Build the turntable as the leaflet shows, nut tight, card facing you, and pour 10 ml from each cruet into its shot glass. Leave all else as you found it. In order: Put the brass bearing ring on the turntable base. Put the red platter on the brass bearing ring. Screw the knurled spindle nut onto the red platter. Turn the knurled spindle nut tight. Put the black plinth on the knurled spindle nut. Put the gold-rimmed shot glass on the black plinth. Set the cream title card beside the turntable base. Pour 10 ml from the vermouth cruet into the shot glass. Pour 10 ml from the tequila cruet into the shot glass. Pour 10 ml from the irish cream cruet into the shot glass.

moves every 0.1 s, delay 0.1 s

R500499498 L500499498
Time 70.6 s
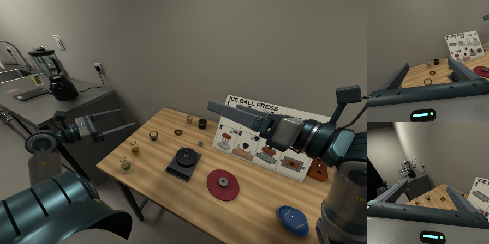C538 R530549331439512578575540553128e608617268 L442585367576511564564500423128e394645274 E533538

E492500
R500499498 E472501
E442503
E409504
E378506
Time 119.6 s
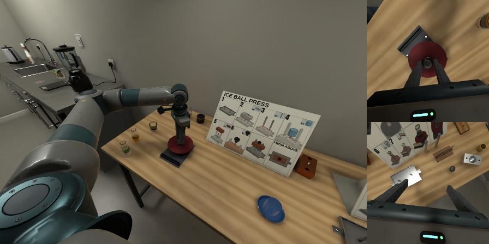C538 R658595237532594512535500406128e647554148 L497629376500600500459500591038e413566364 E533538

L499499499500443500500
L499499500500431499500
L499499499500426499500
L499500499500425500500
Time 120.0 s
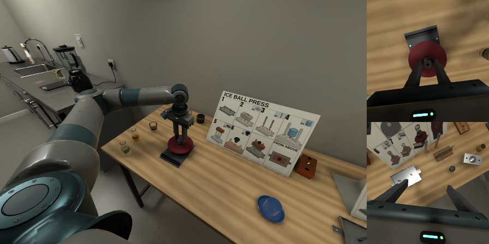C538 R658595237532594512535500406128e647554148 L497629376500600501416499554038e413566364 E533538

L499500499500424500500
L499499500500424500500
L499499500500424499500e501501500
L499499499500425499500
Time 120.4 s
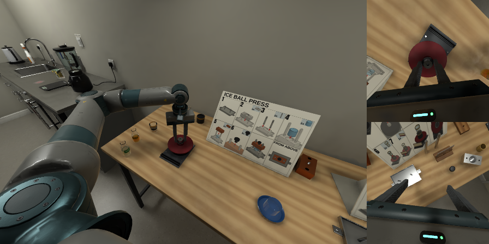C538 R658595237532594512535500406128e647554148 L497629376499600500407499463038e413567364 E533538

L499499499500425499500
L499499499500425500500
L499500499500424500500
L500500499500424500500e500502500
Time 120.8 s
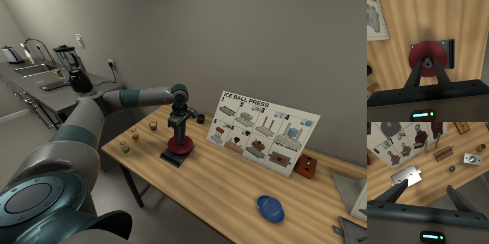C538 R658595237532594512535500406128e647554148 L497629376499600499466499406038e413568364 E533538

L500499499500424500500
L499499499500425500500
L499499499500425500500
L499500500501425500500e499501500
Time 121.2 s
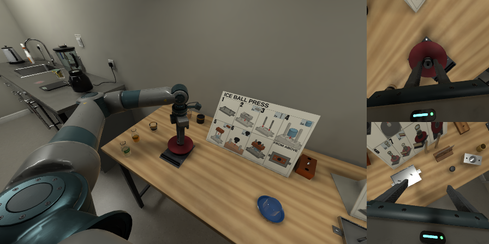C538 R658595237532594512535500406128e647554148 L497630376500600499548499412038e413569364 E533538

L499499500501425500500
L499499500501424500500
L499499499500424499500
L499499499500424499500
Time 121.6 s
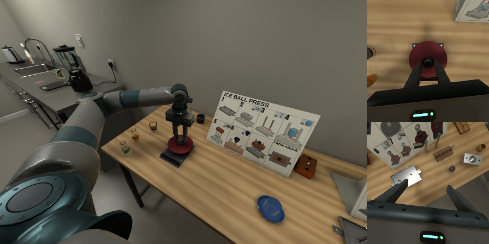C538 R658595237532594512535500406128e647554148 L497629376500600500595500467038e413569364 E533538

L499499499500425499500
L499499500500425500500e503500501
L500500500500425500500
L500500500500424500500
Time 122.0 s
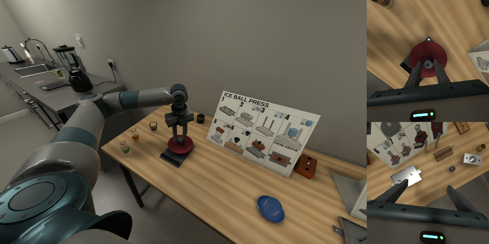C538 R658595237532594512535500406128e647554148 L497629376501600500582499558038e413570363 E533538

L500499500500437500500
L499499499500459500500
L499499499500481500462
hold
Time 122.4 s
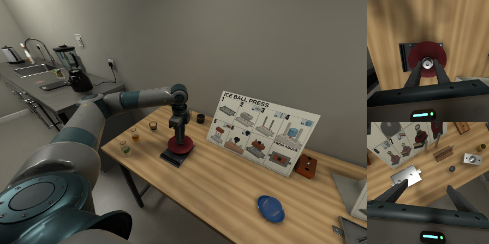C538 R658595237532594512535500406128e647554148 L497629376500600500538500592025e413571363 E533538

hold
hold
L499500500500512500500
L499500500500533500500
L499500500500553500500
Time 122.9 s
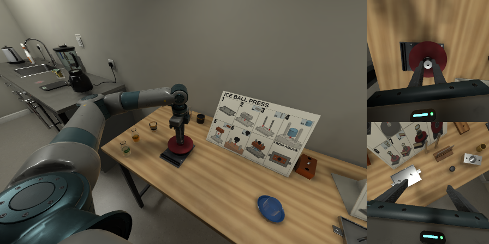C538 R658595237532594512535500406128e647554148 L497629376500600500542500591025e413571363 E533538

L499500500500564500500
L499500500500568500500e501496501
L499500500500569500500
L499500500500570500500
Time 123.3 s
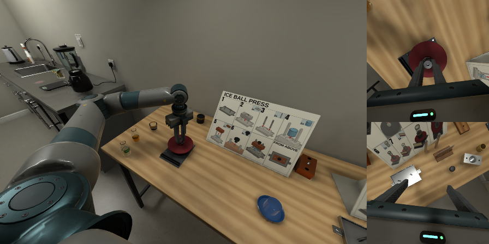C538 R658595237532594512535500406128e647554148 L497629376500600500586500551025e413570363 E533538

L499500500500570500500
L499500500500570500500
L499500500500570500500
L499500500500570500500e501496501
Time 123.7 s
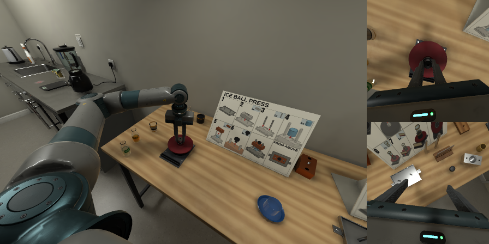C538 R658595237532594512535500406128e647554148 L497629376500600499594499466025e413569364 E533538

L499500500500570500500
L499500500500570500500
L499500500500570500500
L499500500500570500500
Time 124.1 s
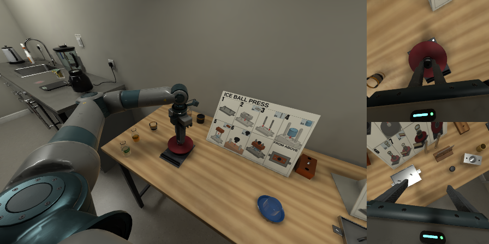C538 R658595237532594512535500406128e647554148 L497629376500600499543499410025e413568364 E533538

L499500500500570500500
L499500500500570500500e501496501
L499500500500570500500
L499500500500570500500
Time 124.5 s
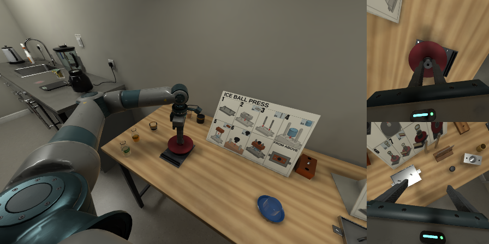C538 R658595237532594512535500406128e647554148 L497629376500600499467499406025e413568364 E533538

L499500500500570500500
L499500500500571500500
L499500500500571500500
L499500500500559500500
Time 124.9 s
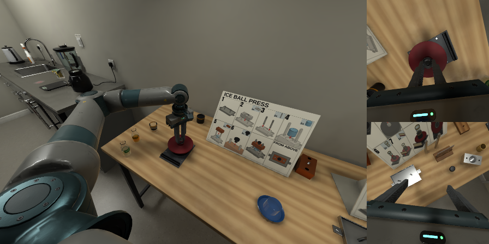C538 R658595237532594512535500406128e647554148 L497629376499600500415499448025e413567364 E533538

L499500500500539500500
hold
hold
hold
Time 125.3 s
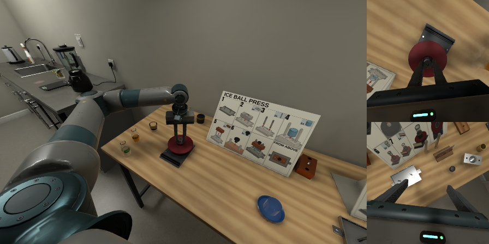C538 R658595237532594512535500406128e647554148 L497629376499600500400499497027e413567364 E533538

hold
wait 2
L499500499500516500500e502497501
L499500499500529500500
L499500499500529500500
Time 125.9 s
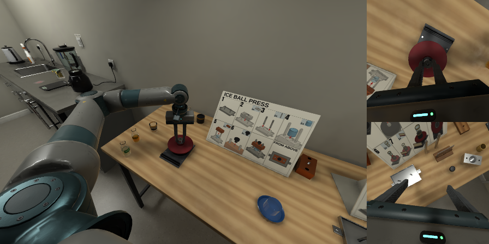C538 R658595237532594512535500406128e647554148 L497629376500600500400500505027e413567364 E533538

hold
hold
hold
hold
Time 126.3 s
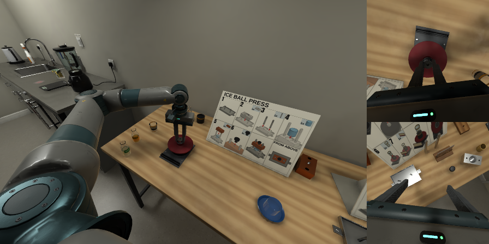C538 R658595237532594512535500406128e647554148 L497629376500600500403500525025e413566364 E533538

hold
L499499499500501500531
hold
hold
L499499500
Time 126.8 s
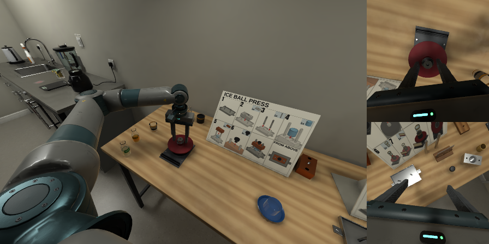C538 R658595237532594512535500406128e647554148 L497629376500600500403500526056e413566364 E533538

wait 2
L499487499
L500476500500499500500
L502466504499493499500
L506467509498485499500
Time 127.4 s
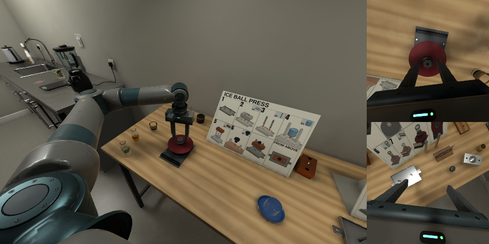C538 R658595237532594512535500406128e647554148 L497625376500600500403500525056e413564364 E533538

L510476516497475498500
L513488521496468498500
L515496525496463498500
L515500526495462497500
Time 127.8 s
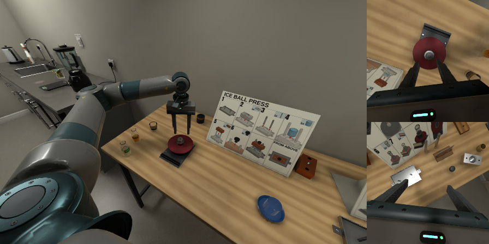C538 R658595237532594512535500406128e647554148 L501618381502600497400502498056e418563366 E533538

L515501526495461497500e515500505
L515501525495462497500
L516501526496462497500
L516501526497462497500
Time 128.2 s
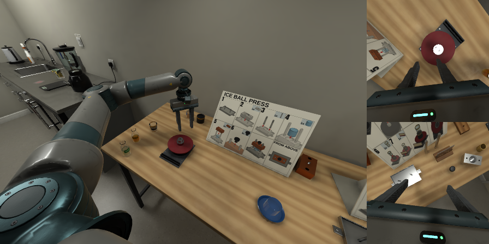C538 R658595237532594512535500406128e647554148 L506618390507599492410503456056e422563367 E533538

L517501527497461496500
L516501527497461496500
L516501528498461496500
L516501528498462496503
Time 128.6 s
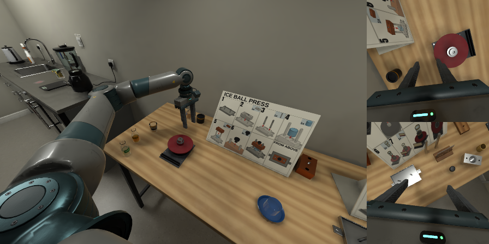C538 R658595237532594512535500406128e647554148 L511619398514599493437503422056e426564368 E533538

L516501528499462495500
L516501528499461495508
L516501528500461494500
L516501529500461494504
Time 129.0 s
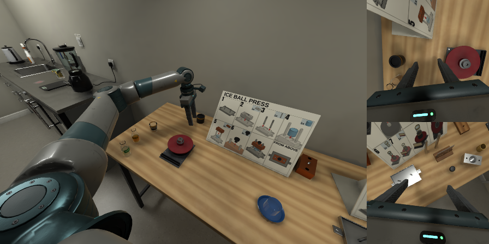C538 R658595237532594512535500406128e647554148 L516620406520598497471503404064e428565369 E533538

L515501530501462494500
L515501530501462494505
L515500530502462494500
L515500530503461494504
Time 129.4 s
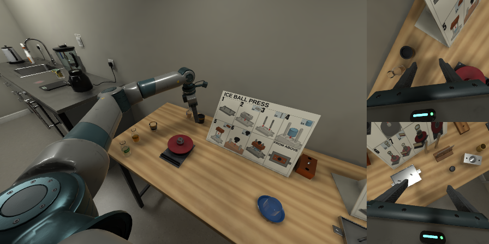C538 R658595237532594512535500406128e647554148 L522620416525597506514503401073e432566369 E533538

L514500530503461495500e518499503
L514500530503461495504
L514500530503462495500
L513500530503462495504
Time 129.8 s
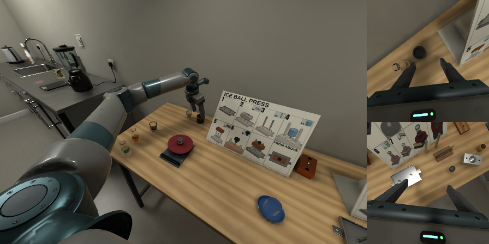C538 R658595237532594512535500406128e647554148 L527621427524595521559503420081e439566370 E533538

L512500528503464495500
L510501525503467495500
L507507519503475496500
L504513512502483497500
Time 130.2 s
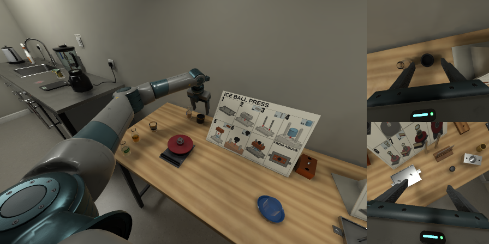C538 R658595237532594512535500406128e647554148 L531621436519593531584501445085e445566371 E533538

L501513506
L500507502501496499500
hold
hold
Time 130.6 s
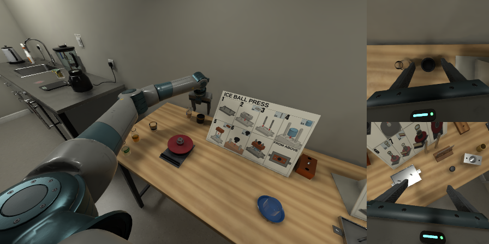C538 R658595237532594512535500406128e647554147 L533625439516592535591500459085e449569371 E533538

hold
L499510500
L499521501
L499531501
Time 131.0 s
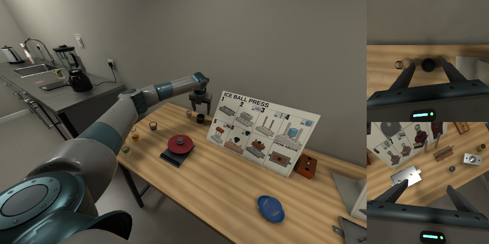C538 R658595237532594512535500406128e647554148 L533625439516592536591500459085e449569371 E533538

L499533501
L499529500
L498523500
L498514499
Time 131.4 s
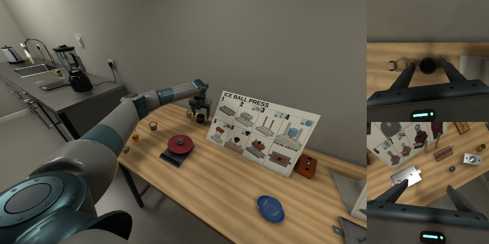C538 R658595237532594512535500406128e647554147 L533637439516592535591500459085e449575370 E533538

L499506499500499500500
L499502499
hold
L499499500
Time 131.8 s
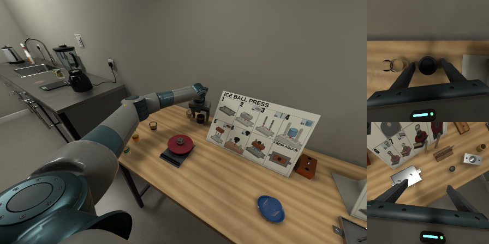C538 R658595237532594512535500406128e647554147 L532639439516592535592500460085e450576370 E533538

L499499500500500500492
hold
L499499499500500500492
hold
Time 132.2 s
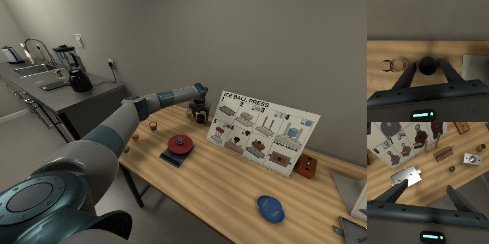C538 R658595237532594512535500406128e647554147 L532639440515592535592500460069e450576370 E533538

L499499499500500500492
hold
L499499500500500500492
hold
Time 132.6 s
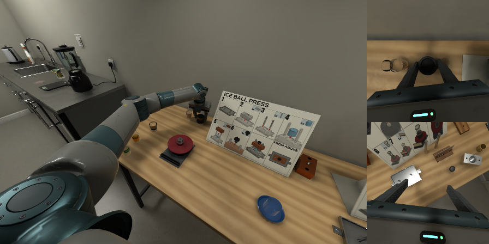C538 R658595237532594512535500406128e647554148 L532639439515592535592500460061e450576370 E533538

L499499499500500500492
hold
hold
hold
L499487500
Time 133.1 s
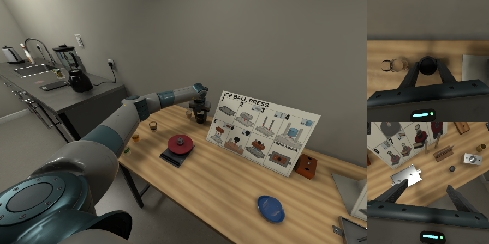C538 R658595237532594512535500406128e647554147 L532639439515592535592500460055e450576370 E533538

L498474498
L497460488
L494455474
L491462453
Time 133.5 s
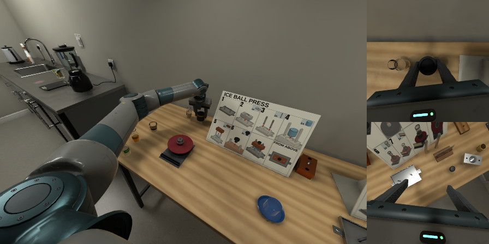C538 R658595237532594512535500406128e647554147 L532630436515592536592500460055e447571370 E533538

L488473435
L483482424
L477486420e459496494
L469487421e458493493
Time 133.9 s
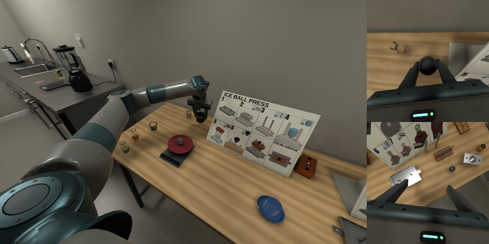C538 R658595237532594512535500406128e647554147 L528623418515592537592501460055e438569370 E533538

L461487424
L452487430
L445487435
L443488442
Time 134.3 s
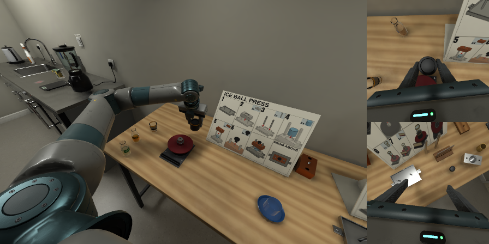C538 R658595237532594512535500406128e647554148 L514617392516592536592500460055e419567366 E533538

L446491449
L458499462
L471508474
L485510486
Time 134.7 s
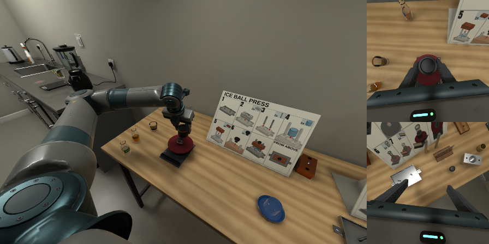C538 R658594237532594512535500406128e648554148 L500616379516592536592500460055e405565361 E533538

L493507493
hold
hold
hold
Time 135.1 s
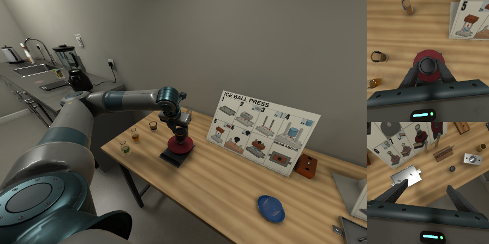C538 R658595237532594512535500406128e647554148 L498618377515592535592500460055e403566359 E533538

hold
L499506499501501499500e497499498
L498512499
L498517499
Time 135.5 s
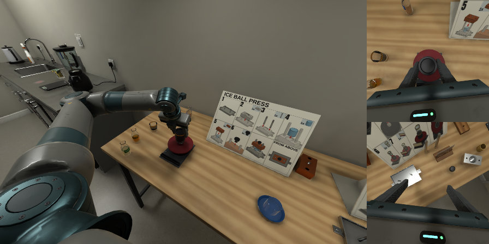C538 R658595237532594512535500406128e647554148 L498620377516592536591500459055e403567359 E533538

L498518499
L499516500
L500515500
L499514499
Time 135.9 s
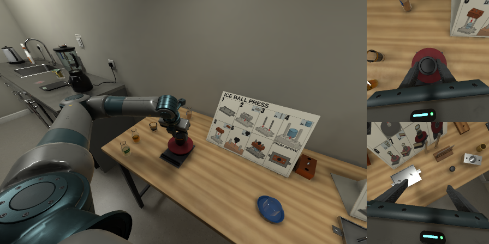C538 R658596237532594512535500406128e647554148 L498625377516592536591500459055e402568358 E533538

L499514500
L499509499
hold
hold
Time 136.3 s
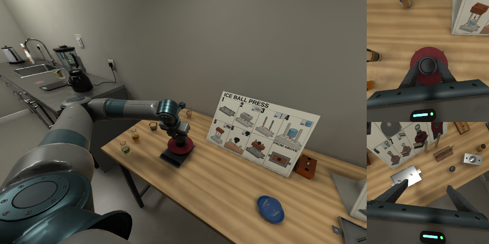C538 R658596237532594512535500406128e647554148 L498630377516592536591500459055e402571358 E533538

hold
hold
L499501499500500500529
hold
hold
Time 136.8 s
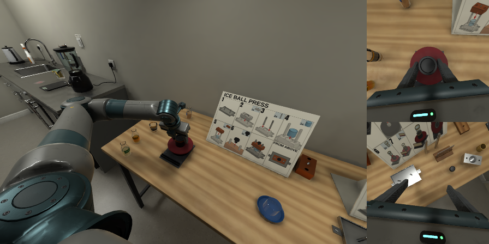C538 R658596237532594512535500406128e647554148 L497630377516592536591500459076e402571358 E533538

hold
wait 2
L499487499
L499474500
L495458504500498500500
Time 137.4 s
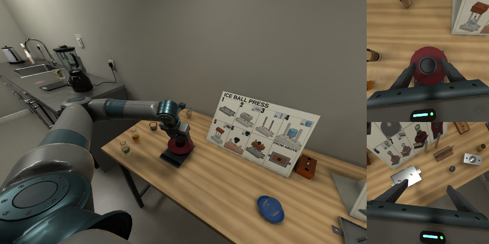C538 R658596237532594512535500406128e647554148 L497630377516592536591500459084e402571358 E533538

L487452510499496500497
L471462525499490500500
L454480539498484500500
L441497549498480500500
